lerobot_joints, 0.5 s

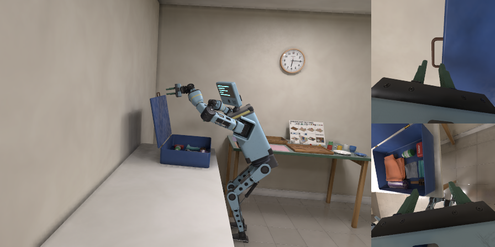R joints 135 73 -78 124 -67 77 45, 435 -247 284, 27 47 -84, 23 -88 -42, 76. L joints 138 28 -64 72 39 -69 -60, 739 226 565, 98 5 -18, -19 23 -96, 30. Torso joints 373. Base. Camera 196 2493 662, 16 -98 -16, -98 -17 6
{"right_j1.pos": 135.1, "right_j2.pos": 73.0, "right_j3.pos": -77.6, "right_j4.pos": 123.5, "right_j5.pos": -67.2, "right_j6.pos": 76.8, "right_j7.pos": 45.2, "right_grip.pos": 69, "left_j1.pos": 137.9, "left_j2.pos": 27.7, "left_j3.pos": -64.1, "left_j4.pos": 72.0, "left_j5.pos": 39.3, "left_j6.pos": -69.2, "left_j7.pos": -60.5, "left_grip.pos": 27, "t1.pos": 373.5, "forward.pos": 0.0, "left.pos": 0.0, "turn_left.pos": 0.0}

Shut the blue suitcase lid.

{"right_j1.pos": 135.1, "right_j2.pos": 73.0, "right_j3.pos": -77.6, "right_j4.pos": 123.5, "right_j5.pos": -67.2, "right_j6.pos": 76.8, "right_j7.pos": 45.2, "right_grip.pos": 69, "left_j1.pos": 136.2, "left_j2.pos": 24.7, "left_j3.pos": -60.7, "left_j4.pos": 66.9, "left_j5.pos": 36.9, "left_j6.pos": -67.8, "left_j7.pos": -49.7, "left_grip.pos": 27, "t1.pos": 373.5, "forward.pos": 0.0, "left.pos": 0.1, "turn_left.pos": 0.0}
